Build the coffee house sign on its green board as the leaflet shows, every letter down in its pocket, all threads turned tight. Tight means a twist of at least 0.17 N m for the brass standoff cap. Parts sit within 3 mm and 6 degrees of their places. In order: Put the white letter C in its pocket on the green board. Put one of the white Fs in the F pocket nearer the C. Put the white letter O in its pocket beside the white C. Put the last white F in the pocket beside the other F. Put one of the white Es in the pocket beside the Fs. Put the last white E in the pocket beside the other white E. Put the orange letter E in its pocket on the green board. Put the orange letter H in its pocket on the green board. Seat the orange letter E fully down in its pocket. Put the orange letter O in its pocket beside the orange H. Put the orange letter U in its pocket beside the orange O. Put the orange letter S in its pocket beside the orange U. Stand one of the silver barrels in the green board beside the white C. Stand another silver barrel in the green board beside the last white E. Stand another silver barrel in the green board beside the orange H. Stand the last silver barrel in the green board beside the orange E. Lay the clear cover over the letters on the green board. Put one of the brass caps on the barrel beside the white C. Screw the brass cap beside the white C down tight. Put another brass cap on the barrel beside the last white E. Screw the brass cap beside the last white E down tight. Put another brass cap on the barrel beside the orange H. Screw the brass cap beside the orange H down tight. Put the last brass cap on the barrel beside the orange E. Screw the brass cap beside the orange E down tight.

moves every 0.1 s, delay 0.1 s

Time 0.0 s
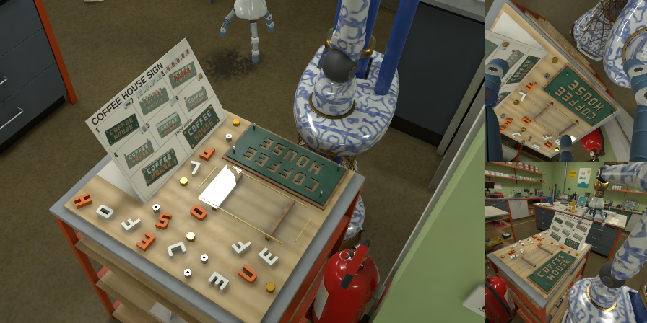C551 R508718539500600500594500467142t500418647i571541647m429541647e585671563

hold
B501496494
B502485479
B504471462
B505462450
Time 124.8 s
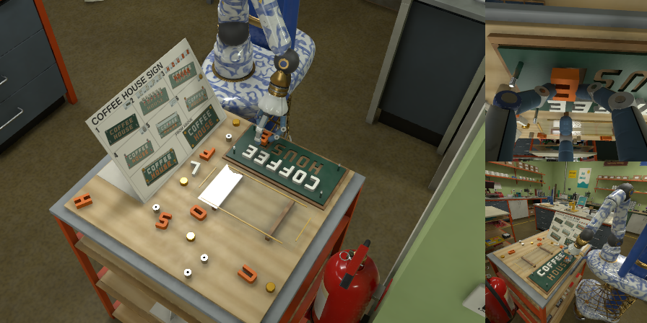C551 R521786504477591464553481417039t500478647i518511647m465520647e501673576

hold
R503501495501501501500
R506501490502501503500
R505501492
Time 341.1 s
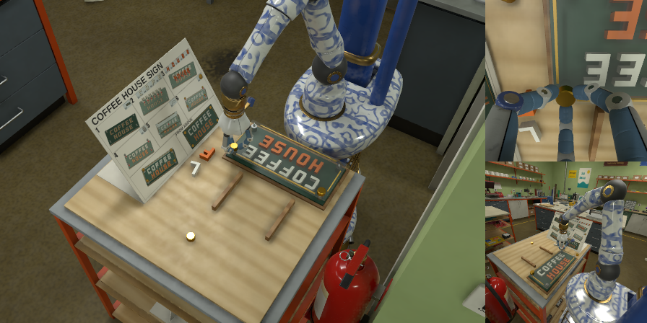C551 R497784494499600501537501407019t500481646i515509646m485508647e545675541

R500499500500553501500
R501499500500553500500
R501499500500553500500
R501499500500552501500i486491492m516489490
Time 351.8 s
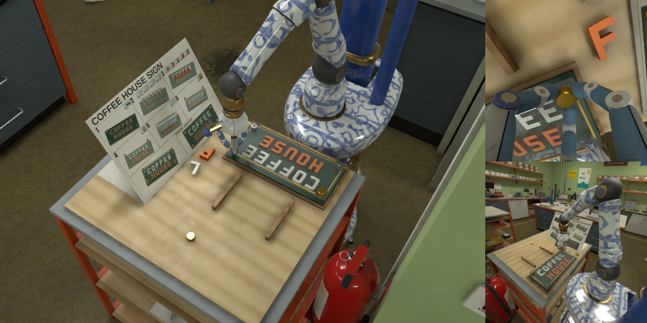C551 R497784494500600501493499600025t500479646i518507647m484514647e550675534

Rm493500500
Rt500498500i502502500
R500499500
R500498500
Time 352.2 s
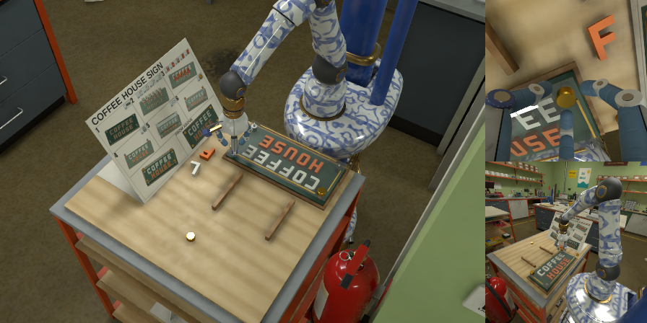C551 R497784494500600501493499600041t500472646i525514647m476515647e550675534

R500492499500499500500
R499484497500498500500
R494483486498491501500
R488487471496481502500
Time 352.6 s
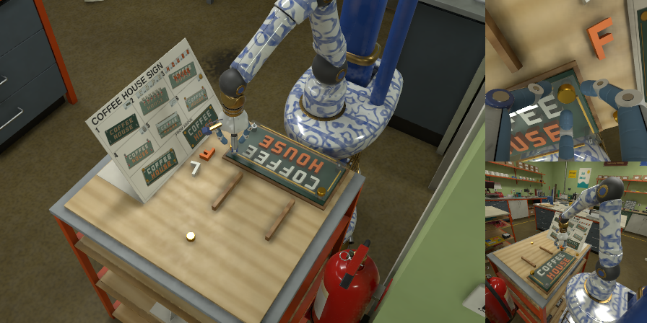C551 R496780493500600501492499600041t500471646i525514647m475515647e552674535

R483493458495473502500
R480497451494467503500
R478499448494465505500
R478499448494466506500
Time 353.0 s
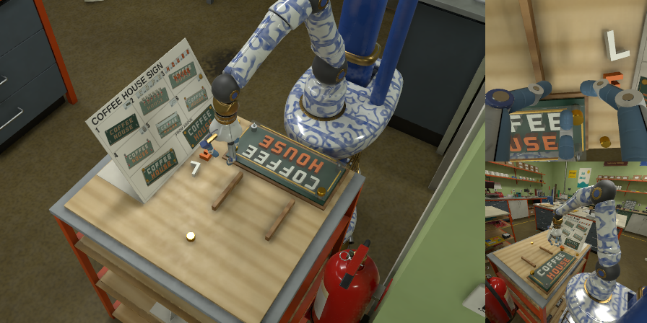C551 R490776476498600494455505589041t500471646i525514647m475515647e546678529

R479499448493466507500
R479500447493465508500
R479500447494465509500
R479499446494466510500
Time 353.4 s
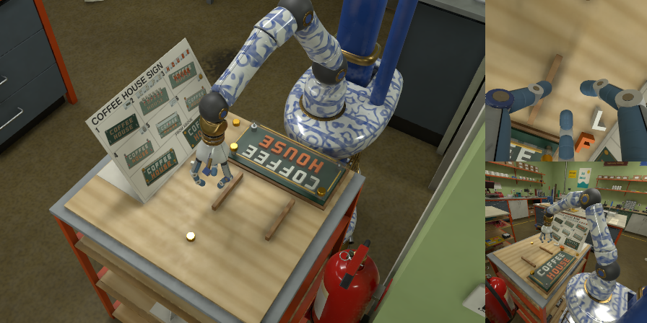C551 R481776453495598484416505554041t500471646i525514647m475515647e535685520

R479499447495466511500e474529481
R478500447495466512500e475533480
R480506453495470511500
R485515461496476509500
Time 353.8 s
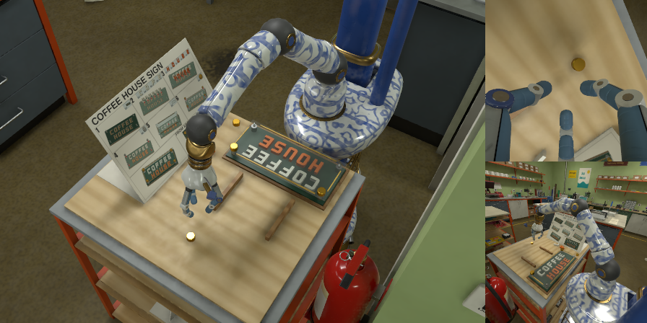C551 R472776430491596474400493506041t500471646i525514646m475515647e524698511

R490520475497485507500
R495521489498493504500
R499514498
hold
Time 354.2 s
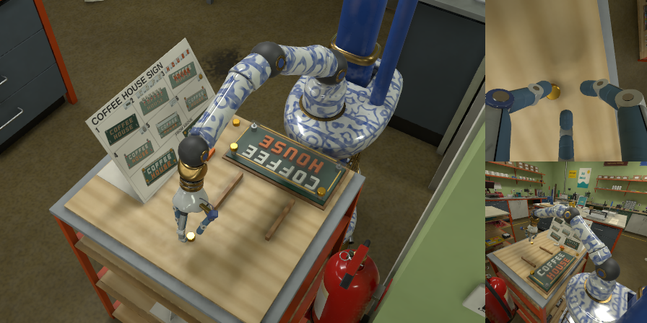C551 R467783418490594468403484482041t500471646i525514647m475515647e519709504

R500501500
hold
hold
R499505501
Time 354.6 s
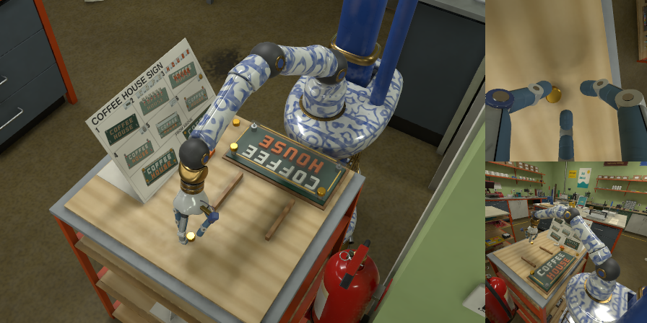C551 R467785418490594468403483482041t500471646i525514646m475515647e519709504

R499513503
R499517503
R499515501
R500510500
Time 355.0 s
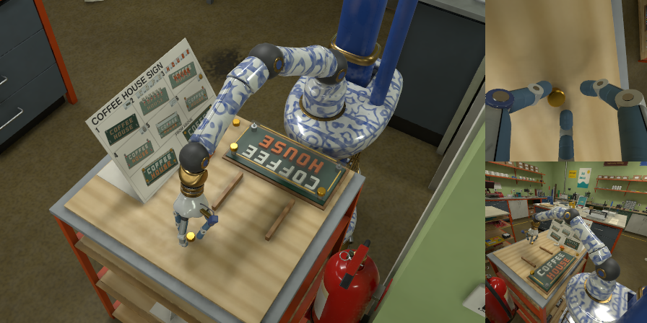C551 R467790419490594468403483482041t500471646i525514647m475515647e518710504

R500504500
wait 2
Rm502499500
Rt500509500m508495500
hold
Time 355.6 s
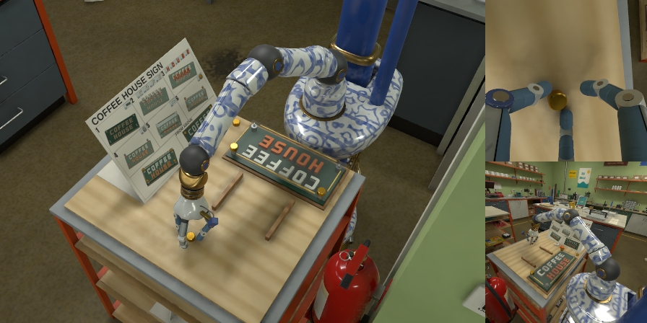C551 R467792419489594468403483482041t500471646i525514647m476514647e518711504

hold
Rt500505500m504498500
Rt500507499m506496499
Rt500509499m507494498
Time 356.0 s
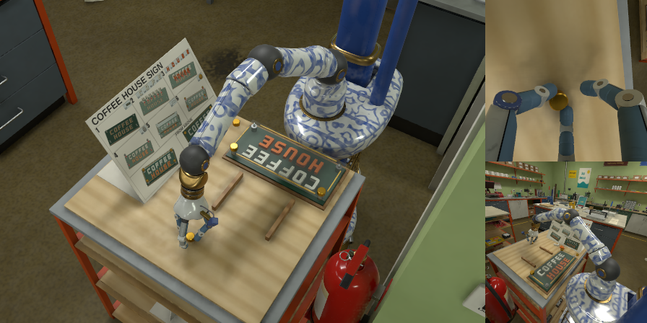C551 R467792419489594468403483482032t500479647i525514646m481512647e518711504

Rt500509498m508491496
Rt500509496m509489494
Rm510486493
Rt500508494m509485493
hold
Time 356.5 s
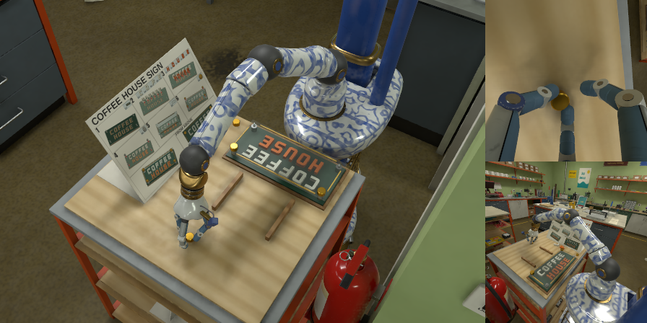C551 R467792419489594468403483482030t500481647i525514647m483512648e518711504

hold
R501491501
R505482502500498500500
R518480509501493500500
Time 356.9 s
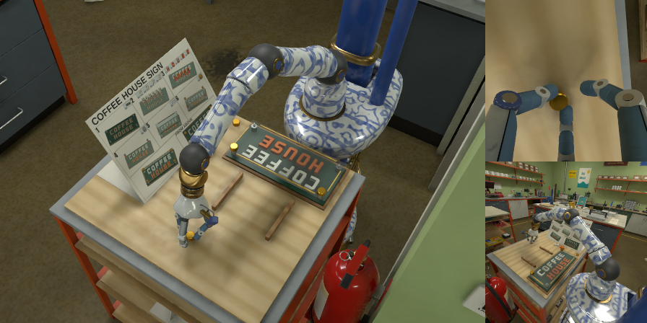C551 R467790419490594468403483482030t500480646i525514647m482511647e518710504

R531483516503487500500
R542488522504483500500
R549493525504480500500
R552495527504479500500
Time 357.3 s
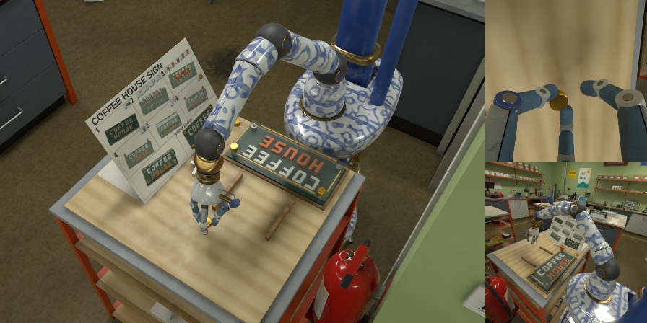C551 R482784427495595469409483462030t500480646i525514647m482510647e523699511

R552496528504478500500
R552497527504478499500e514479522
R552497527504479498500e514482521
R552496527503479498500e516483520
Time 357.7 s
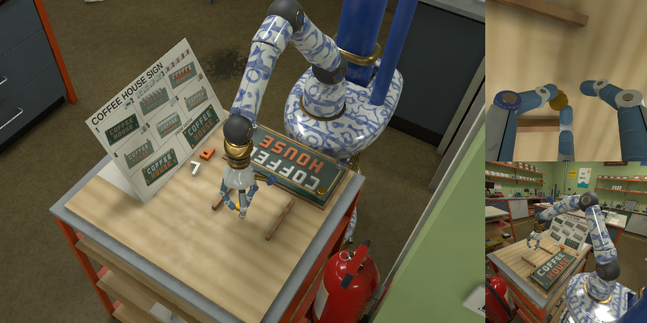C551 R504782439504596474426485434030t500480646i525514647m482510647e531688522

R552496527502478498500
R552496527502478498500
R551497527502478498500
R551497526501478498500
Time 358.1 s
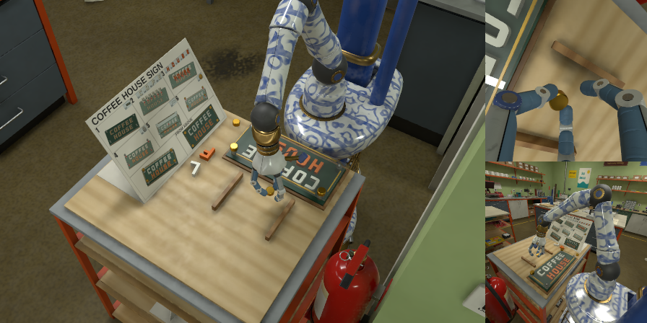C551 R527780451513597479450487414030t500480646i525514647m482510647e539680531

R551496526500478497500
R552496527500479497500
R552497527500479497500
R551497527499478496500
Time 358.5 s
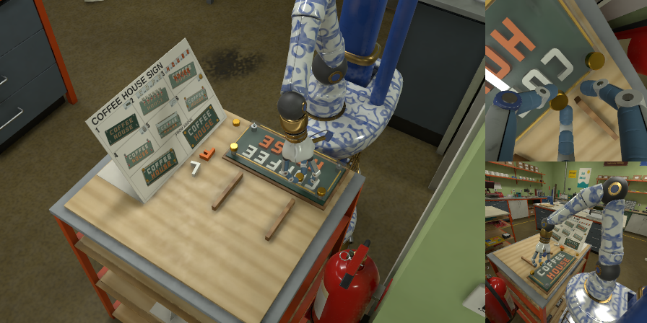C551 R549779462521596483479488403030t500480646i525514647m482510647e551674538

R550496526498478496500
R546497524498481496500
R541499521498483496500
R530502516499487497500e533501503
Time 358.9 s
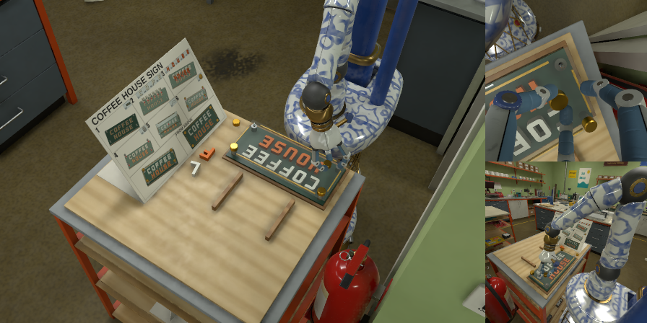C551 R570778473529595488508485402030t500480646i525514646m482510647e572670543

R519504511499492498500e517501501
R509503505500496498500e504500500
Re498500500
hold
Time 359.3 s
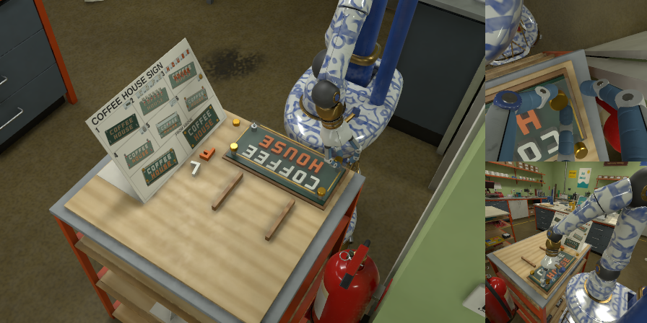C551 R578779478533594490518483403030t500480646i525514646m482510647e582671544

hold
R503499497
R505498494
hold
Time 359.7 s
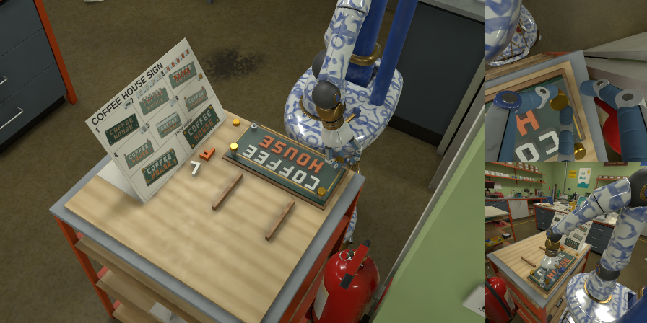C551 R579779477533594490518484403030t500480646i525514646m482510647e581671544

R501499499
hold
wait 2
R499500499
R499501499
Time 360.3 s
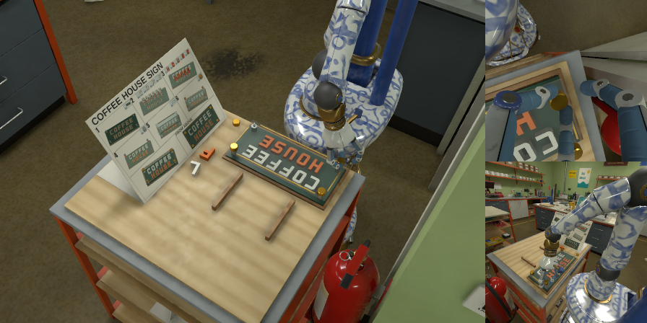C551 R579779476533594490518484403030t500480646i525514646m482510647e580671544

R499502499
R500503500
R500504500
R500505500
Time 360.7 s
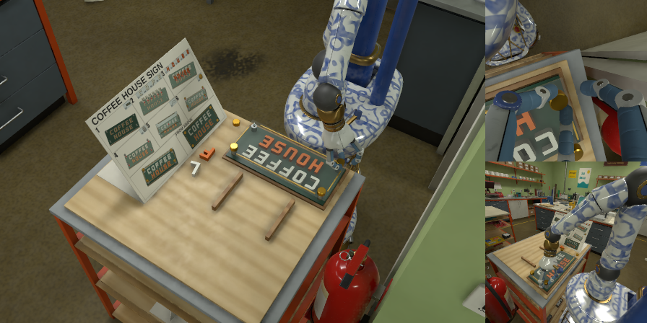C551 R579780476533594490518484403030t500480646i525514646m482510647e577671543

R500505500
R500499500
Rt500501501m502499499
Rt500502502m503499499
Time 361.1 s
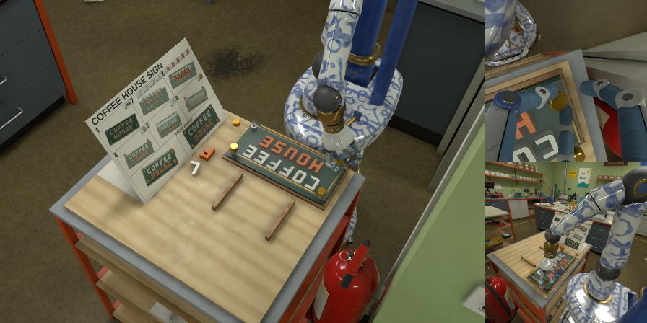C551 R579781476533594490518484403030t500480646i525514646m482510647e575670543

Rt500504502m505498498
Rt500507500m506496497
Rt500509497m507494496
Rt500510494m507492496
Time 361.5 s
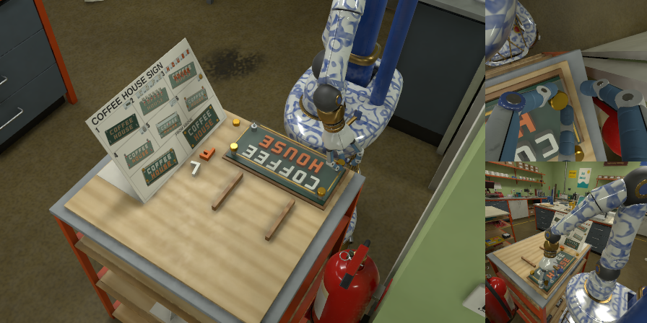C551 R579780476533594490518484403031t500479649i525514646m483512647e576670543

R499502500
R500505500
R500505499499500500500t500501499m501496500
R500503499t500500499m500493499
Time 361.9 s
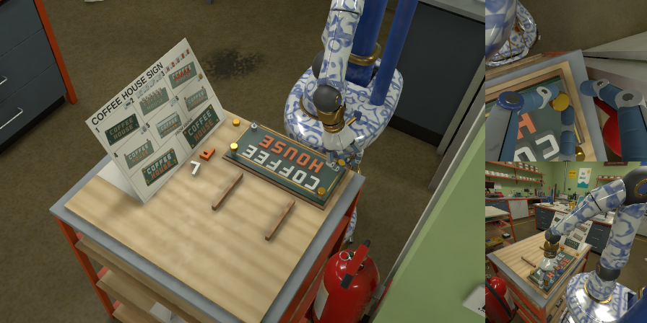C551 R579781476533594490518484403029t500481647i525514646m483512647e574670543

Rm501491499
Rt500504498m503490498
Rt500507498m505491497
Rt500509498m508492496
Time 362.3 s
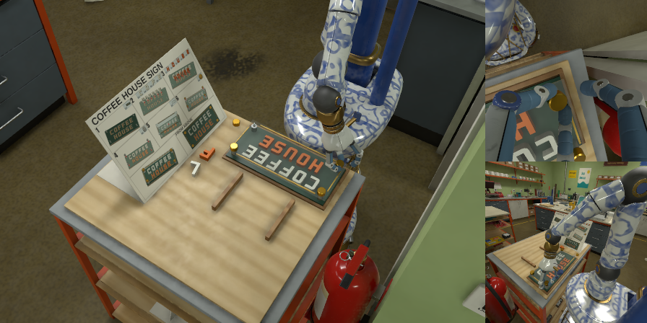C551 R579782476533594490518483403032t500478647i525514646m481509648e573670543

R500502500
R500503500
Rt500502499m503500499
Rt500504498m504501498
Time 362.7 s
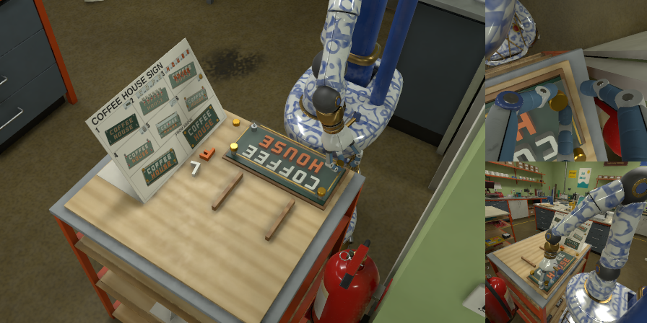C551 R579782476533594490518483403031t500479648i525514646m482509647e572670543

Rt500506497m505501498
Rt500509497m506499498
Rt500506498m504499499
Rt500501500m500499500
Rt500498500i501500500m498499500
Rt500497500i502501500m497499500
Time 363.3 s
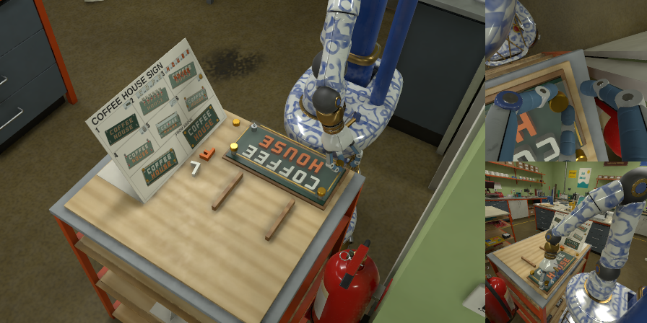C551 R579782476533594490518483403031t500479647i525514646m483512647e572670542

Rt500497500m497500500
Rt500497500i503502500m497501500
Rt500496500i503502500m496502500
Rt500496500i501501500m497502500
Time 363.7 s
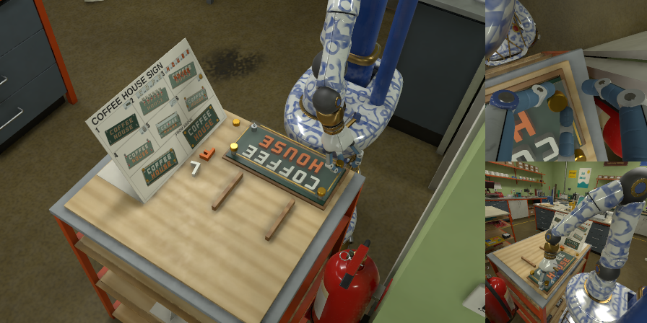C551 R579782475533594490518483403037t500475647i527515647m480512647e572671542

Rt500496500i499500500
Ri497498500
Ri496498500
R500499500t500500501
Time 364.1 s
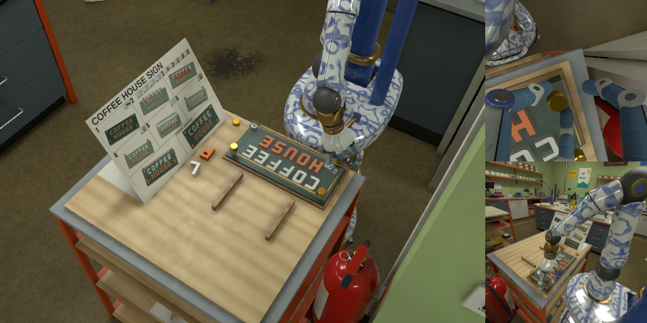C551 R579782476533594490518483403041t500471647i527515647m478514647e572671542

R500496500t500501500
R500491500t500499500m498501500
R500487500t500500499
R500487500
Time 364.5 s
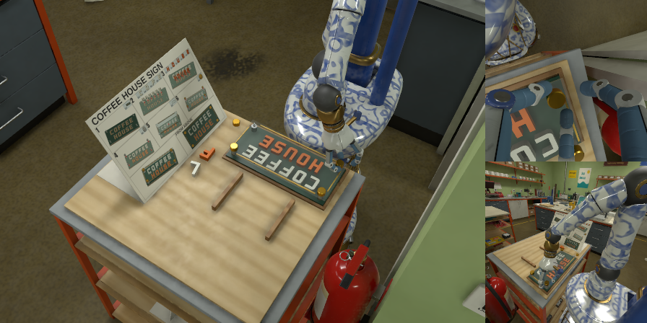C551 R579780475533594489518483403040t500471647i524514647m477514647e576670543

R500489500t500501500m499500500
hold
hold
hold
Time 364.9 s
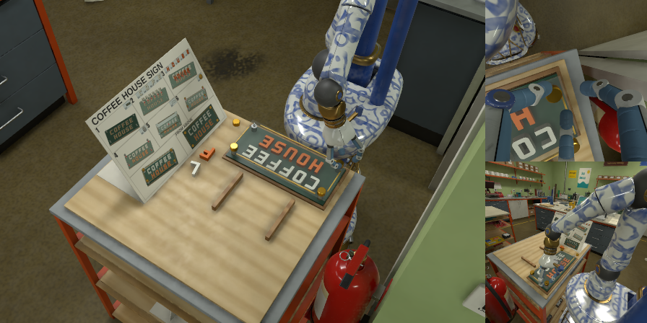C551 R579776476533594490518483403040t500472647i524514647m476514647e584671544

R500499500499494501500m501499500
R500499500497487503500t500505499i494496498m507496498
R499499501495480505500t500503500i498499500m502498500
R499499501493473507500t500505498i494496498m506496498
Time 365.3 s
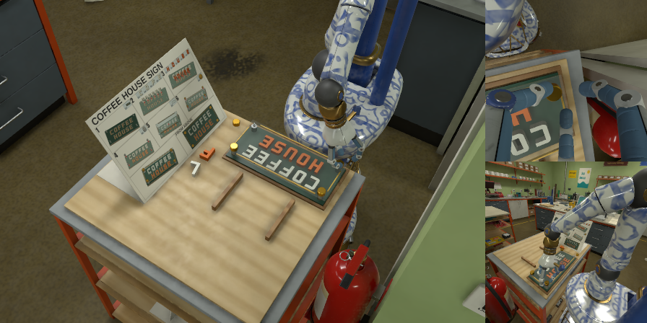C551 R579776476531595491532481407034t500474646i522512646m479512646e583671544

R500499500492468508500t500499500i501501501m498501501e506501502
R500499500492466508500
R499499500493465508500t500498501
R499499500494464508500m499501500
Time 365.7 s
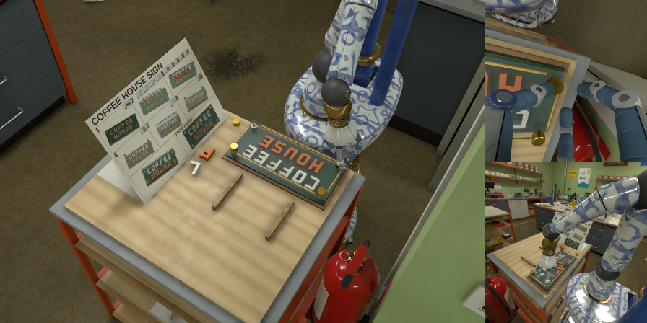C551 R579776476524597493573477436034t500475646i521512646m478512647e585671546

R499499500494464508500
R499499501495464508500
R499499501496464507500e502500501
R499499501496464507500
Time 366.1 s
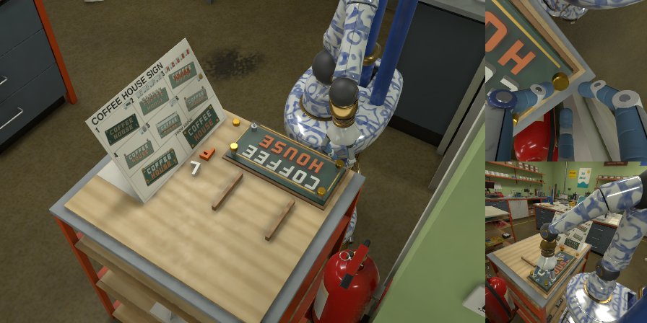C551 R578775476516599495598484486035t500474646i522513647m478513646e583671547

R500499501497464507500
R500498501498463506500
R499499500499463506500
R499499500499464506500
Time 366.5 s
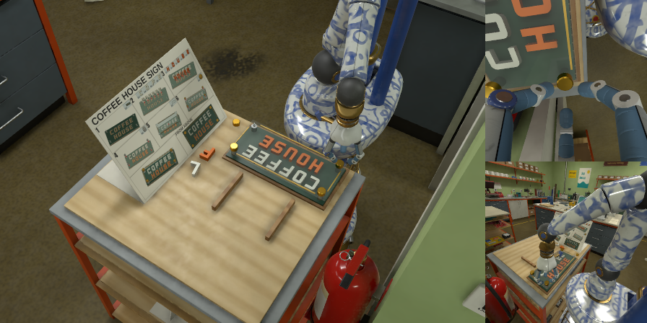C551 R577775476508600498591494541035t500474646i522513647m478513646e583671547

R500499500500466505500
R500501500501470505500
R499505500500478504500
R500507501500486502500
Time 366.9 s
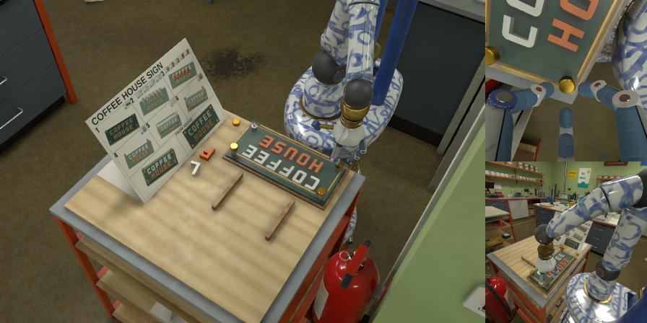C551 R577775476501600500561500579035t500474646i522513647m478513646e580671547

R500505501500493501500
hold
hold
hold
R500506500
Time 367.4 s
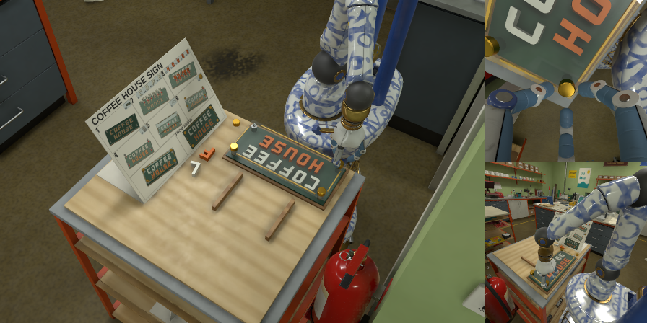C551 R577777477499600499554501584035t500474646i522513647m478513646e579670546

R501513501501500499500
R501513500
R500509500
R500505500
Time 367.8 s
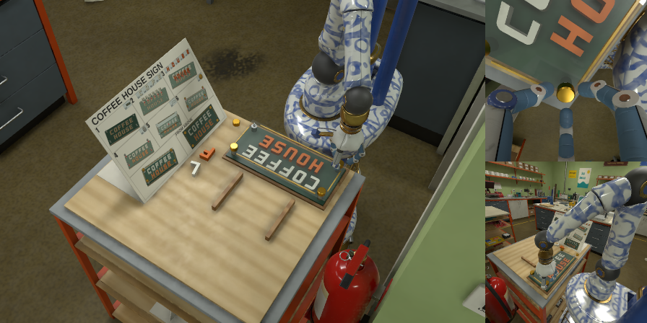C551 R577781477500600501554499584035t500474646i522513647m478513646e573671542

hold
hold
hold
hold
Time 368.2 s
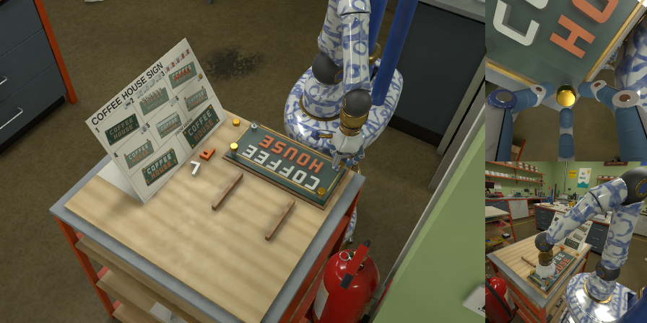C551 R577783477500600500554500584035t500474646i522513647m478513646e572671541

hold
hold
R500499500
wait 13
Re506500501
R500500500500500499500e506499500
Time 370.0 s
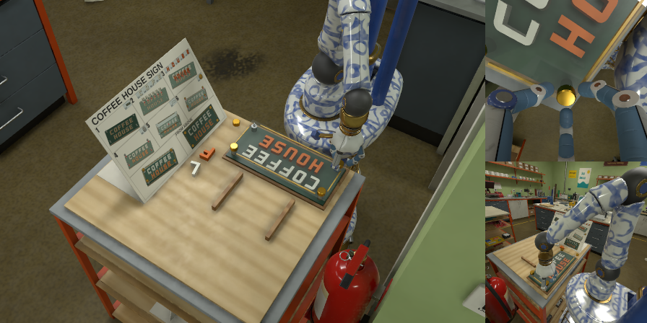C551 R577782477500600500554500584035t500474646i522513647m478513646e572671541

Re506499500
hold
hold
R500500500500501500500t500505500i496497500m504498500
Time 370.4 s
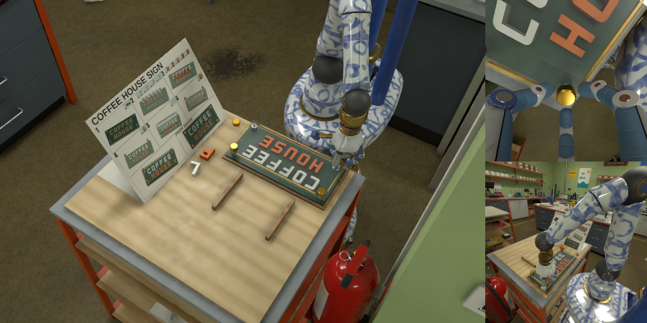C551 R577783477501600501554499584035t500474646i522513647m478513646e573671541

R499499500500503500500
R500499500500503500500t500505500i496497500m504497500
R500500500500502501500t500505500i495498500m504497500
R500500500500502501500t500505500i495498500m504497500
